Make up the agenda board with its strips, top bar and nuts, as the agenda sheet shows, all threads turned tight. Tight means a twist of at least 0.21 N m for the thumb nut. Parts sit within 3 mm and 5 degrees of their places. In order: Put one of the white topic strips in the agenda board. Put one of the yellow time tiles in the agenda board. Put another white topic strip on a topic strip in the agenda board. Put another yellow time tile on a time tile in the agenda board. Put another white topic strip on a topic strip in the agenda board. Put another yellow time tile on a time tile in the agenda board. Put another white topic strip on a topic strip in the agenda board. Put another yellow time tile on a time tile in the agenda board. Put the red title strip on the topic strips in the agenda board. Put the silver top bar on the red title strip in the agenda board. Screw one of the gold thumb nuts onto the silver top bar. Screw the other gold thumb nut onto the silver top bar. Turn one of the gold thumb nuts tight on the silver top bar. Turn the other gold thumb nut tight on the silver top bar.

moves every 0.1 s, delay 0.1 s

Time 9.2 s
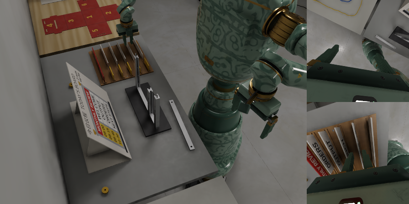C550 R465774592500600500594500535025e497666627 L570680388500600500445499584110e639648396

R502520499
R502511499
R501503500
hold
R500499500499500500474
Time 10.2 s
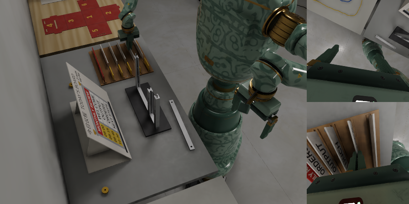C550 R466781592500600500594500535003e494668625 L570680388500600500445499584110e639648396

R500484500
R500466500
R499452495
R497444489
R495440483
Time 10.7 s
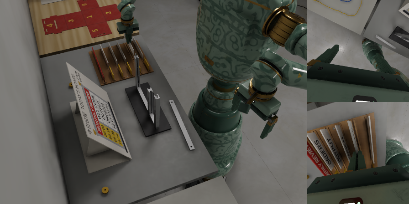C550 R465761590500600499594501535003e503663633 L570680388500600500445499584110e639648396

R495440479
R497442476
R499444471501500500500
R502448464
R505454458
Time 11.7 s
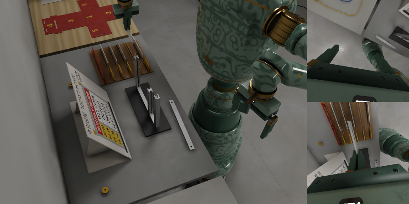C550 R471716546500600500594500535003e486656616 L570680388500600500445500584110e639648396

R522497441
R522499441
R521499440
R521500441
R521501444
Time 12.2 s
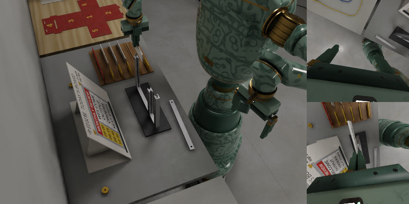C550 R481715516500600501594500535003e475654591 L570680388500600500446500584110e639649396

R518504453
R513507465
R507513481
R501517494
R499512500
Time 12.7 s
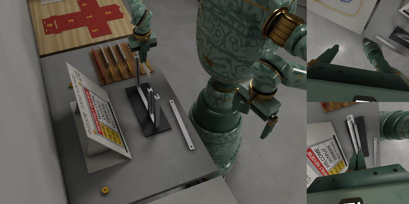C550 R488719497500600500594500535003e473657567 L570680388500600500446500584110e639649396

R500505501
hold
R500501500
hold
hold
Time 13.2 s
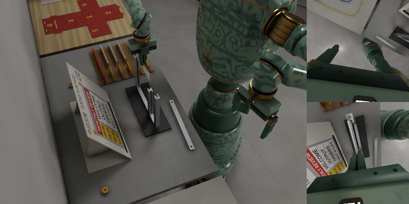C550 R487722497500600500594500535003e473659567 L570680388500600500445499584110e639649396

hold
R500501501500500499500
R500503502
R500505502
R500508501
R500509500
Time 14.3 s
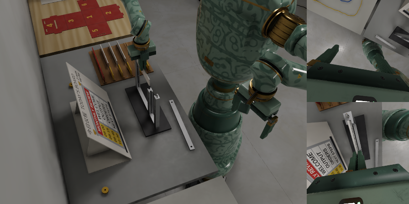C550 R487732498501600500594499535003e473666567 L570680388500600500445499584110e639649396

R500525501
R501531501
R501537501
R500539500
R501541500
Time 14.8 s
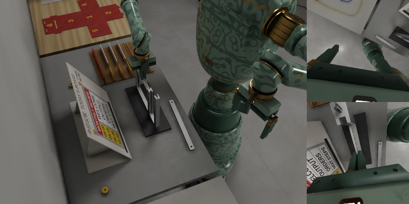C550 R487749498501600500594499535003e475676566 L570680388500600500445499584110e639649396

R501541501499500500500
R501538501
R501535500
R501525500
R501515501
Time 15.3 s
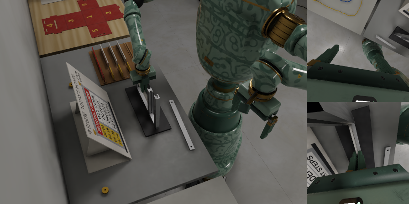C550 R487769498501600500594500535003e478685564 L570680388500600500445499584110e639649396

R501507501
hold
hold
hold
R501499501500500500523
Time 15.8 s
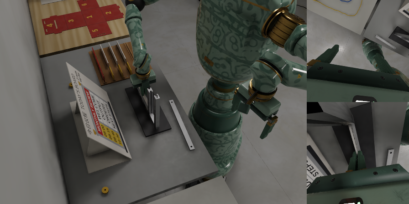C550 R487773498500600499594500535003e479688563 L570680388500600500445499584110e639649396

hold
R500499500
hold
R500490500
R500474500
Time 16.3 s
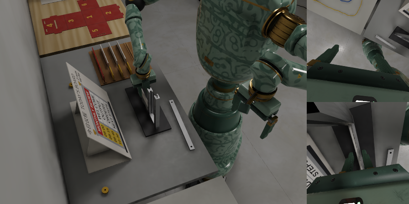C550 R487772498500600499594500535026e479687564 L570680388500600500445499584110e639649396

R500457500
R500444500
R499437500
R500435500
R498436506
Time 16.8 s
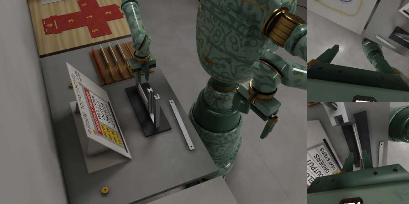C550 R487741498500600499594500535026e474670567 L570680388500600500445499584110e639649396

R493440517
R486454532
R479474547501500500500
R474489557
R473497561
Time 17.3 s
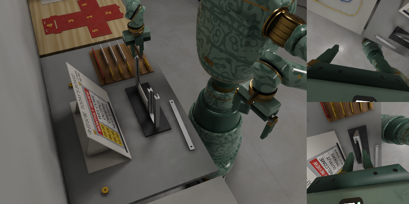C550 R478721518500600499594501535026e475657590 L570680388500600501445499584110e639649396

R473504560
R472512558
R472525551
R473540541
R476552527
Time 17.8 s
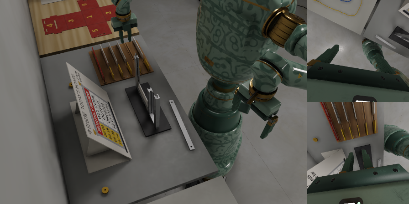C550 R464732546501600499594500535026e485661613 L570680388500600500445499584110e639649396

R481559512
R485562502
R488563498
R492555497
R496541498
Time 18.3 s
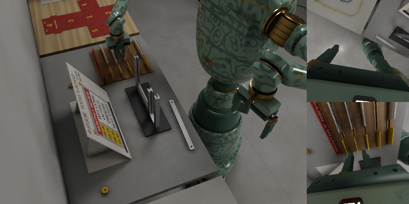C550 R456764549501600500594499535026e482673605 L570680388500600500445499584110e639649396

R499526499
R500513499
hold
R500501500
hold
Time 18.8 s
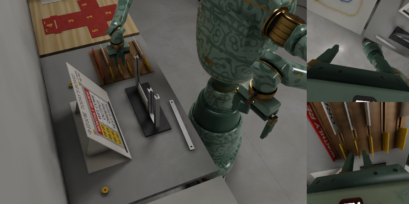C550 R455772549500600500594500535026e482677602 L570680388500600500445499584110e639649396

hold
hold
R501509500
R500518500
R500520500
R500518500
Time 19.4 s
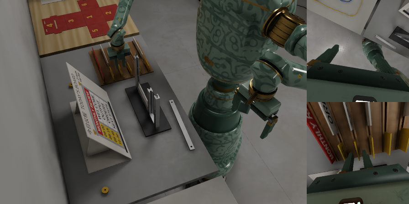C550 R455777549500600500594500535026e482680600 L570680388500600500445499584110e639649396

R501511500
hold
hold
R500499501500501500474
hold
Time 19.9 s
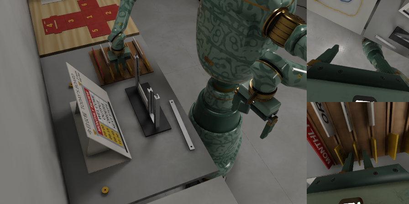C550 R455781549500600500594500535026e482682599 L570680388500600500445499584110e639649396

hold
hold
hold
hold
R500483500
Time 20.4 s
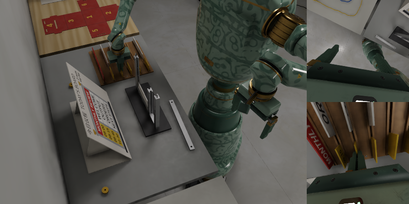C550 R455781549500600500594500534003e482682599 L570680388500600500445499584110e639649396

R501465500
R504450501e501472517
R508441502e503468520
R511438502
R513437501
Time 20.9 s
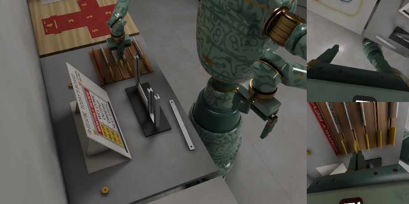C550 R458757549500600499594501534003e482671607 L570680388500600500445500584110e639648396

R514436500
R515438497
R518442486
R522448474
R524462460501499500500
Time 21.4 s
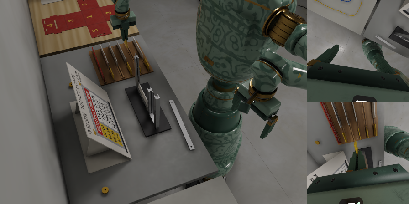C550 R466724545500600499594500534003e486659614 L570680388500600500445500584110e639648396

R525476449
R526488443
R525496441
R525499440
R524499440
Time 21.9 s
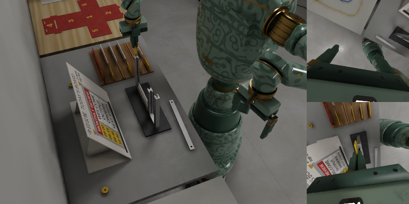C550 R481715512500600501594500535003e474656583 L570680388500600500445500584110e639648396

R524500441
R525500440
R525500440499500500500
R524500442
R520503450
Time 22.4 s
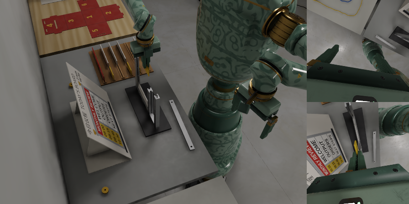C550 R494716480500600501594499535003e477656549 L570680388500600500445500584110e639648396

R515508462499500500500
R509513477
R504516490
R501512497
R500506499
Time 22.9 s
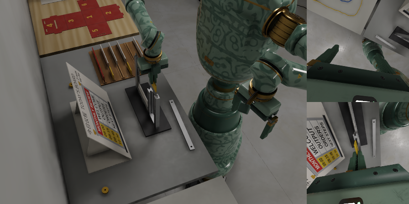C550 R498722468500600501594500535003e481660537 L570680388500600500446500584110e639648396

hold
hold
hold
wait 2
R501501498
R502503497499500500500
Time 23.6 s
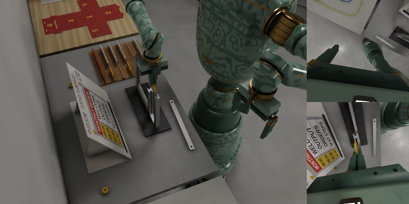C550 R498723468500600501594500535003e481661537 L570680388500600500445499584110e639648396

R502506498
R501508500
R500512500
R500516499
R501520499
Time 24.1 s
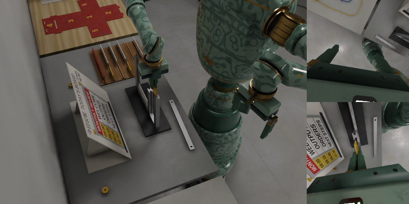C550 R499729467500600500594500535003e482665536 L570680388500600500445499584110e639648396

R501521500
R501524500
R500528500
R501535500
R500540500
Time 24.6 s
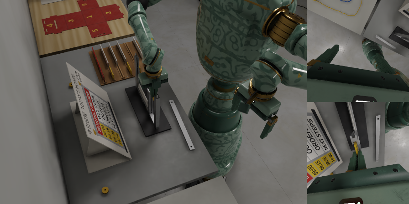C550 R499744467500600500594500535003e484674535 L570680388500600500445500584110e639648396

R500541500
R501538500
R501529500
R500517500
R500508501
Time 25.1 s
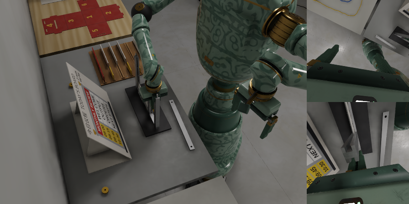C550 R499762467500600500594500535003e488684534 L570680388500600500445500584110e639648396

hold
hold
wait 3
R500498500
hold
hold
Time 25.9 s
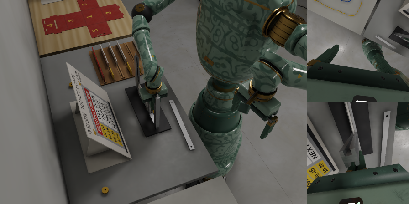C550 R499762467500600500594500535003e488684534 L570680388500600500445499584110e639648396

hold
R501500501500500500523
hold
hold
hold
R500491500
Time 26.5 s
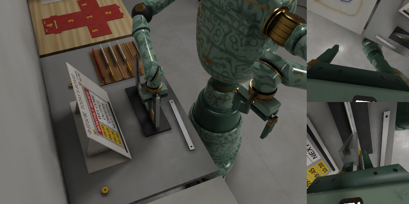C550 R499762467500600500594500535026e488684534 L570680388500600500445499584110e639648396

R500475500
R500459500
R500446500
R498439504
R495438511e488465513
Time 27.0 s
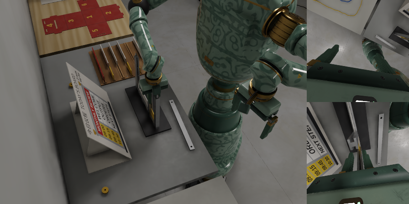C550 R499742467500600499594500535026e482670537 L570680388500600500445499584110e639648396

R490447523
R483461539
R478476551
R476490557
R474497560
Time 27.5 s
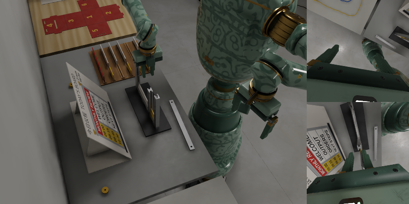C550 R490721486500600499594501535026e474658560 L570680388500600501445499584110e639648396

R474500559
R474500559
R474500560
R474500560
R474500560
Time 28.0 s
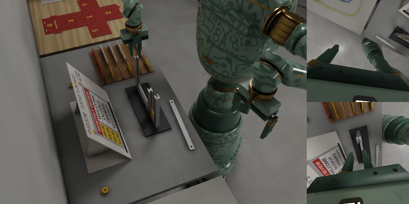C550 R476720518500600499594500535026e476656593 L570680388500600501445499584110e639648396

R474501559
R474502559
R472505559
R470510558
R469517554
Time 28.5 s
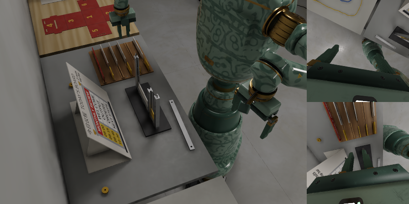C550 R462722550501600499594500535026e489657619 L570680388500600500445499584110e639648396

R468524549501500501500
R467532543
R466539537
R467546530
R468551522
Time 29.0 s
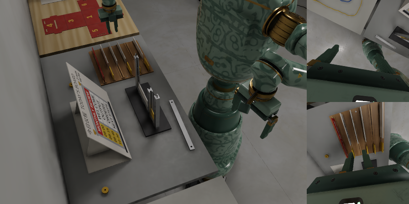C550 R444739574501600499594499535026e491662622 L570680388500600500445499584110e639648396

R470554514
R474556508
R482550505
R490539502
R496524501
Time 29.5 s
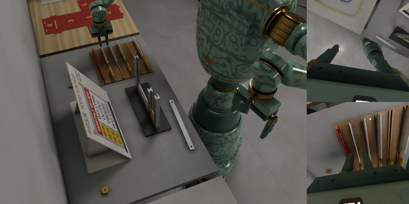C550 R431767580501600500594499535026e484674608 L570680388500600500445499584110e639648396

R499512500
R500504500
hold
hold
hold
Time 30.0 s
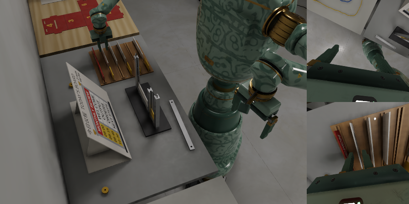C550 R430771580500600500594500535026e484676607 L570680388500600500445499584110e639648396

hold
hold
R500501500
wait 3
R501508500e498501495
R501518499
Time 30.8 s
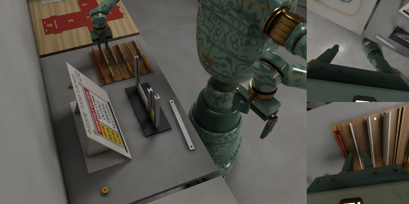C550 R430772580500600500594500535026e483676605 L570680388500600500445499584110e639648396

R500520499
R500518499
R500511499
hold
hold
